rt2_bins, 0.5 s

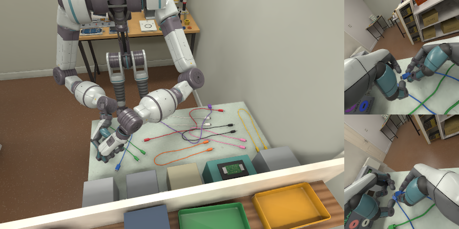R 624 -140 47, 84 43 -33, 30 -88 -37, 1, tips 18 42 153, 24 73 155, 9 55 79. L 658 -123 52, -3 -1 -100, -44 90 1, 17, tips 25 -31 133, 26 -81 135, 9 -54 91. Base. Camera 1180 28 943, -63 17 -76, 21 98 4

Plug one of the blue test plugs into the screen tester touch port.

0 163 112 138 112 134 95 255 128 128 128 128 128 128 128 128 128 120 198 165 128 127 173 227 127 125 128 128 128 128 128 128 129 128 128 128
